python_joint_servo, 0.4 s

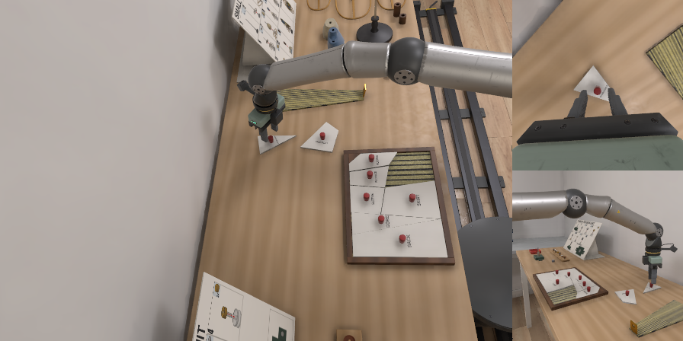R joints 12 77 -4 35 2 63 20, 764 -178 49, 8 -5 -100, -56 -83 0, 38. Torso joints 530. Base. Camera 552 694 1062, 19 -58 -80, -98 -8 -17
arm.servo_j([0.213, 1.340, -0.063, 0.616, 0.032, 1.102, 0.356])
arm.gripper.move(0.038)
torso.move(0.530)
base.move(0.000, 0.000, 0.000)

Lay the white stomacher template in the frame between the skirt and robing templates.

arm.servo_j([0.213, 1.361, -0.063, 0.607, 0.032, 1.088, 0.357])
